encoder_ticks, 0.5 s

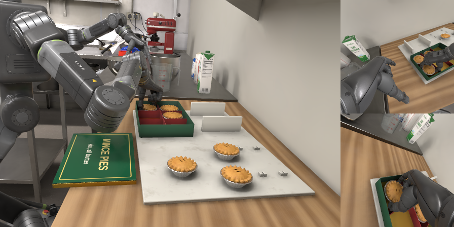R joints 24 56 -29 127 44 -75 32, 411 -239 43, 0 0 -100, 96 28 0, 43, tips 15 6 124, 15 85 125, 6 44 68, -10 41 61, -21 40 55. L joints 77 24 -63 97 75 -69 43, 473 -54 200, -24 -35 -91, -83 56 1, 72, tips 16 12 123, 16 -106 124, 6 -44 75, -10 -40 66, -22 -39 60. Torso joints 317. Base. Camera -175 -1083 375, 61 72 -33, 78 -62 7
2324,2684,1723,3498,2552,1191,2407,43,15,6,124,15,85,125,6,44,68,-10,41,61,-21,40,55,2925,2317,1335,3156,2903,1260,2535,72,16,12,123,16,-106,124,6,-44,75,-10,-40,66,-22,-39,60,317,0,0,2048

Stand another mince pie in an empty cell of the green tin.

2320,2684,1722,3497,2547,1196,2407,53,15,-1,124,15,93,125,6,44,69,-10,41,62,-21,40,56,2925,2317,1335,3156,2903,1260,2535,71,15,12,123,16,-106,124,6,-44,75,-10,-40,67,-21,-39,60,317,0,0,2048
